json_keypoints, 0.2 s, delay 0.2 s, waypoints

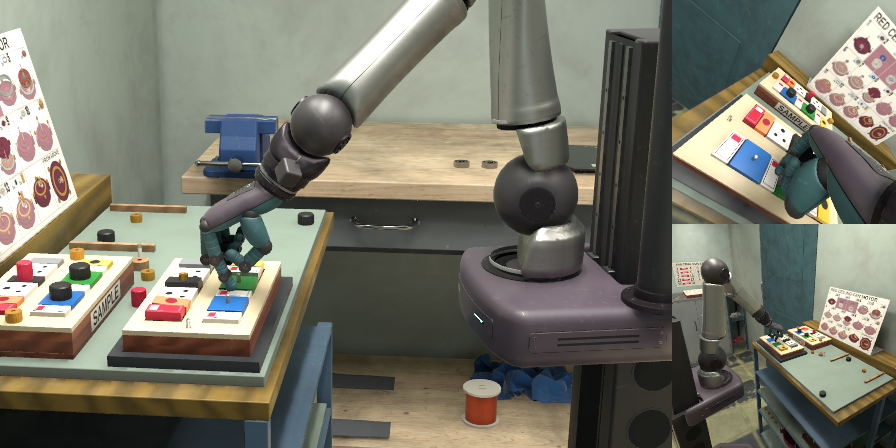R 485 78 74, 1 1 -100, 98 -21 1, 0, tips 21 44 80, 18 46 123, 6 44 74, -10 40 67, -22 39 60. Base. Camera 510 1387 547, -12 -95 -29, -99 12 0
{"arm": {"points": [483.5, 77.3, 194.4, 475.3, 80.5, 74.3, 494.9, 76.3, 74.5], "thumb": [21.5, 44.5, 80.0], "index": [17.6, 45.6, 123.3], "middle": [6.0, 43.7, 74.2], "ring": [-10.2, 40.0, 66.6], "little": [-22.4, 38.6, 59.9]}, "base": [0.0, 0.0, 0.000]}

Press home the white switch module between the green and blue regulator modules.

{"arm": {"points": [478.8, 69.0, 218.2, 469.5, 71.4, 98.2, 489.1, 67.5, 98.2], "thumb": [21.8, 44.5, 80.3], "index": [16.3, 50.4, 125.1], "middle": [5.9, 43.4, 74.8], "ring": [-10.3, 40.0, 66.5], "little": [-22.3, 38.8, 60.2]}, "base": [0.1, 0.4, 0.000]}
